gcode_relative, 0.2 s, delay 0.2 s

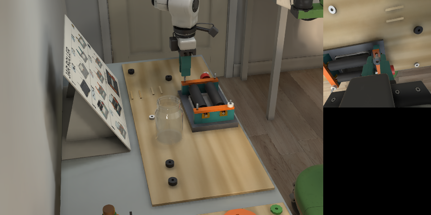R 719 -2 113, 0 0 -100, 9 -100 0, 17. Base. Camera 884 1283 796, -6 -84 -54, -100 8 -3

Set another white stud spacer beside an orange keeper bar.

G91 G1 X0.2 Y0.2 Z-10.3 A0.0 B0.0 C0.0 S9.4
